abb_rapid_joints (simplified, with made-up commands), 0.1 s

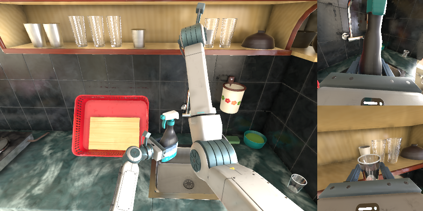R joints 74 -16 68 144 59 17, 897 -141 882, 96 -26 -7, -26 -96 0, 58. L joints 27 -13 79 52 -54 118, 755 -31 415, 63 -76 -17, -77 -64 0, 56. Torso joints 940. Head 2 29. Camera 150 3 960, 87 3 -49, 3 -100 0
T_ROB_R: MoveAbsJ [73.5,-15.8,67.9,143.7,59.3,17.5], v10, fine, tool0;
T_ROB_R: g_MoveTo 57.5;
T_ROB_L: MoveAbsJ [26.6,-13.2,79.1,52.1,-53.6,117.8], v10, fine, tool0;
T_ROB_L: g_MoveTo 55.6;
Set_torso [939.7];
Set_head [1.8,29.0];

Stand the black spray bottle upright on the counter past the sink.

T_ROB_R: MoveAbsJ [68.5,-17.2,79.0,138.5,65.3,15.7], v500, fine, tool0;
T_ROB_R: g_MoveTo 54.8;
T_ROB_L: MoveAbsJ [26.5,-13.3,79.4,52.2,-53.6,117.8], v40, fine, tool0;
T_ROB_L: g_MoveTo 48.5;
